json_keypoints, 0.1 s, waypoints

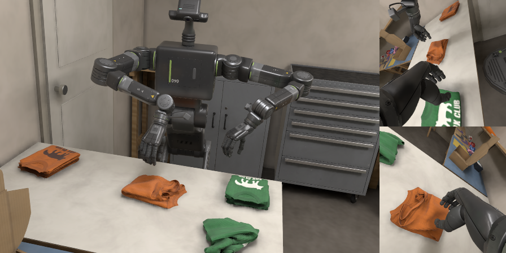R 509 -30 902, -4 1 -100, 97 -25 -4, 40, tips 15 19 125, 21 75 125, 4 74 125, -13 74 122, -27 77 109. L 359 270 904, 0 1 -100, -42 91 0, 40, tips 15 -19 125, 21 -74 126, 4 -75 125, -13 -75 122, -28 -76 110. Base. Camera 1839 237 1590, -92 -10 -37, -13 99 7
{"right": {"points": [513.7, -30.5, 1022.3, 480.3, -22.1, 903.5, 538.5, -37.1, 901.3], "thumb": [15.1, 19.1, 124.6], "index": [21.2, 74.6, 125.2], "middle": [4.5, 74.0, 125.0], "ring": [-12.9, 74.5, 121.9], "little": [-27.1, 77.0, 109.0]}, "left": {"points": [359.2, 269.4, 1023.6, 346.6, 297.3, 903.8, 371.9, 242.6, 903.5], "thumb": [15.0, -19.3, 124.7], "index": [20.8, -74.2, 125.5], "middle": [3.9, -74.8, 125.4], "ring": [-12.8, -74.6, 121.9], "little": [-27.7, -76.5, 109.6]}, "base": [0.0, 0.0, 0.000]}

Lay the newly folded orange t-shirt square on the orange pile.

{"right": {"points": [514.1, -45.2, 1022.1, 481.6, -31.0, 903.6, 537.2, -54.5, 900.9], "thumb": [15.3, 18.2, 124.5], "index": [21.1, 75.4, 125.3], "middle": [4.5, 73.9, 125.0], "ring": [-12.9, 74.6, 121.8], "little": [-27.0, 77.1, 108.9]}, "left": {"points": [359.6, 269.6, 1023.1, 347.3, 297.2, 903.2, 372.1, 242.4, 903.1], "thumb": [14.8, -19.4, 124.7], "index": [21.1, -75.1, 125.5], "middle": [3.9, -74.8, 125.5], "ring": [-12.0, -74.2, 121.8], "little": [-27.6, -76.7, 109.6]}, "base": [0.7, -0.3, 0.000]}
